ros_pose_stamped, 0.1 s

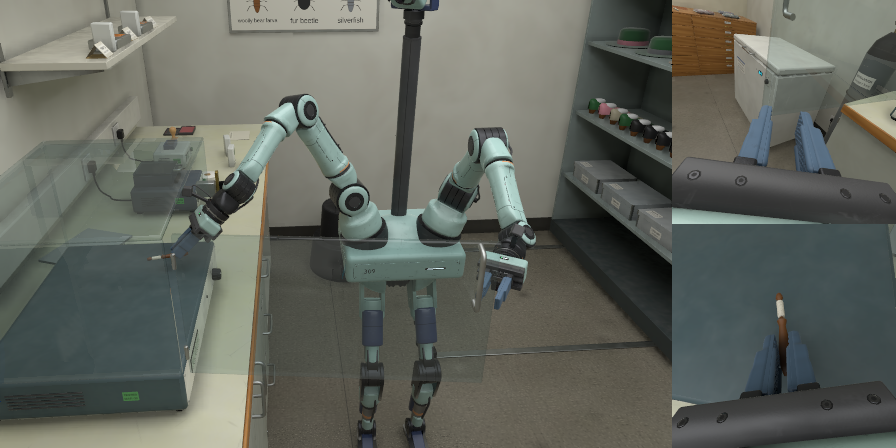R 289 -642 1045, 21 -72 -66, -96 -27 0, 13. L 647 39 1101, 82 -55 -16, -55 -83 0, 28. Camera 1586 -346 1741, -90 7 -44, 8 100 0
right_pose: {position: {x: 0.2885, y: -0.6423, z: 1.0454}, orientation: {x: 0.728, y: -0.550, z: 0.328, w: 0.247}}
right_gripper: {position: 0.0127}
left_pose: {position: {x: 0.6469, y: 0.0390, z: 1.1011}, orientation: {x: 0.728, y: -0.221, z: 0.622, w: 0.188}}
left_gripper: {position: 0.0278}

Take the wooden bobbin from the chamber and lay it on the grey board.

right_pose: {position: {x: 0.2865, y: -0.6369, z: 1.0468}, orientation: {x: 0.730, y: -0.551, z: 0.323, w: 0.244}}
right_gripper: {position: 0.0076}
left_pose: {position: {x: 0.6469, y: 0.0393, z: 1.1012}, orientation: {x: 0.728, y: -0.221, z: 0.622, w: 0.188}}
